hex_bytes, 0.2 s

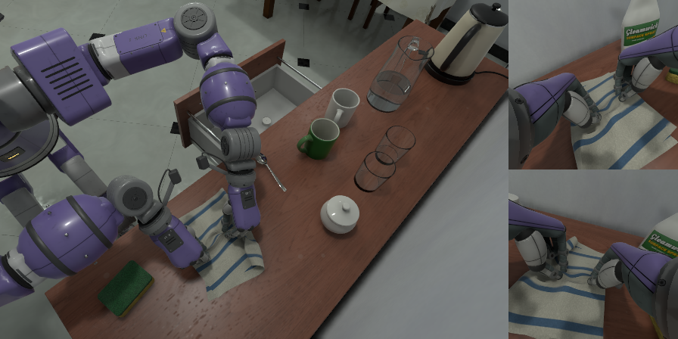R -62 689 201, 28 94 18, 55 -1 -83, 0, tips 16 48 124, 15 63 125, 7 45 63, -10 42 57. L -4 690 242, -29 94 -17, -49 0 87, 0, tips 17 -35 124, 17 -50 125, 6 -45 63, -10 -43 55. Camera 1545, 7 85 52, 100 -8 0

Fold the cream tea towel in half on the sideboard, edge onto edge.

83280076E82480E7A2FED80080080080080080080080080080080D7F483B7FA76E82A80278DFFF800800800800800800800800800800800800
